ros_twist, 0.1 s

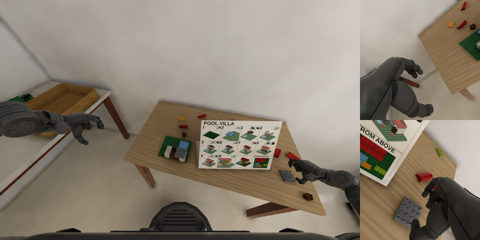R 303 -612 55, 0 1 -100, 100 -10 0, 34, tips 15 13 111, 15 81 112, 6 44 74, -10 40 66, -21 39 60. L 372 367 314, 0 0 -100, -97 26 0, 68, tips 15 -5 124, 24 -89 126, 6 -88 125, -10 -40 66, -21 -39 60. Base. Head 0 47. Camera 69 -1 726, 68 0 -73, 0 -100 0

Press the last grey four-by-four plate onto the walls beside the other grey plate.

right_twist: {linear: {x: 0.001, y: -0.007, z: -0.051}, angular: {x: 0.00, y: 0.00, z: 0.00}}
right_gripper: {position: 0.034}
right_thumb: {thumb_x: 0.000, thumb_y: 0.000, thumb_z: 0.000}
right_index: {index_x: 0.000, index_y: 0.000, index_z: 0.000}
right_middle: {middle_x: 0.000, middle_y: 0.000, middle_z: 0.000}
right_ring: {ring_x: 0.000, ring_y: 0.000, ring_z: 0.000}
right_little: {little_x: 0.000, little_y: 0.000, little_z: 0.000}
left_twist: {linear: {x: 0.000, y: 0.000, z: 0.000}, angular: {x: 0.00, y: 0.00, z: 0.00}}
left_gripper: {position: 0.068}
left_thumb: {thumb_x: 0.000, thumb_y: 0.000, thumb_z: 0.000}
left_index: {index_x: 0.000, index_y: 0.000, index_z: 0.000}
left_middle: {middle_x: 0.000, middle_y: 0.000, middle_z: 0.000}
left_ring: {ring_x: 0.000, ring_y: 0.000, ring_z: 0.000}
left_little: {little_x: 0.000, little_y: 0.000, little_z: 0.000}
cmd_vel: {linear: {x: 0.000, y: 0.000}, angular: {z: 0.00}}
head: {pan: 0.00, tilt: 0.00}
